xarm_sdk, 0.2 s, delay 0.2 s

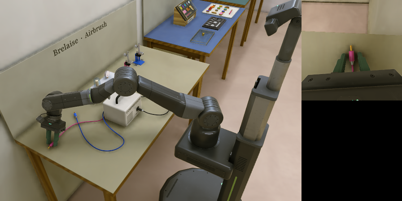R 693 443 16, -7 43 -90, 99 15 0, 31. Base. Camera -162 957 998, 38 -67 -63, -87 -50 1
arm.set_servo_cartesian([693.1, 442.5, 15.7, -179.9, -26.1, 98.4])
arm.set_gripper_position(238)
base.move(0.0, 0.0, 0.0)

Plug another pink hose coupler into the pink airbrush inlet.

arm.set_servo_cartesian([692.8, 442.2, 15.5, -179.8, -26.0, 98.4])
arm.set_gripper_position(16)
base.move(-0.1, 0.0, 0.0)
